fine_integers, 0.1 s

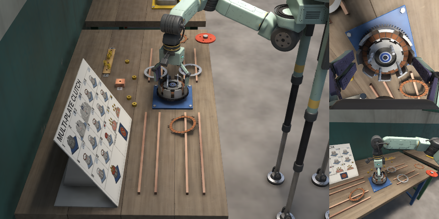R 699 198 80, 0 0 -100, -93 38 0, 110. Base. Camera 689 1672 1052, 2 -80 -60, -100 -2 -1
69867,19833,8037,17476,-26066,-12,11045,0,0,0

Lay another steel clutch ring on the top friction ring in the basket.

69837,19629,8937,17487,-26074,-22,11048,19,-3,0
